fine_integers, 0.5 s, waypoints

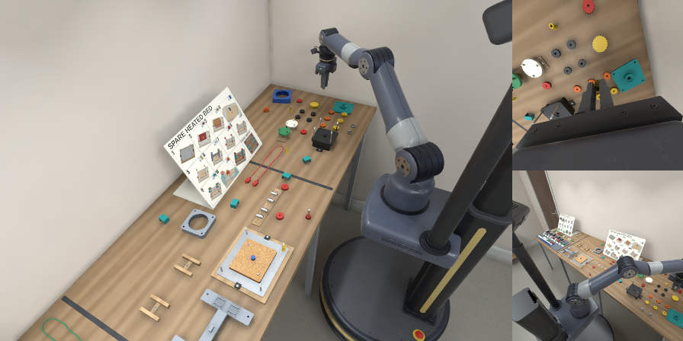R 538 -439 977, 1 -1 -100, -15 -99 1, 10. Base. Camera 108 883 1753, 39 -60 -70, -87 -49 -6
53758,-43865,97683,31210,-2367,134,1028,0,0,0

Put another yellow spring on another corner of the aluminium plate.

52700,-24380,98292,31272,2352,108,29,0,9,-2
